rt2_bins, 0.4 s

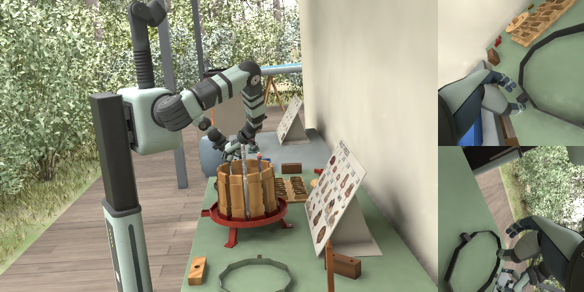R 402 39 152, 21 37 -90, -86 51 0, 36, tips 12 15 104, 19 64 105, 6 63 105, -8 34 55. L 524 247 42, -9 -15 -98, -86 50 0, 36, tips 13 -15 105, 20 -63 105, 5 -63 105, -9 -33 55. Base. Camera -444 -1604 686, 42 88 -24, 89 -45 -10

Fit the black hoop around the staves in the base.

0 128 128 61 128 128 128 141 128 128 128 128 128 128 128 128 128 128 128 128 128 128 128 128 128 128 140 128 128 128 128 128 128 128 128 128 128 128 128 128 128 128
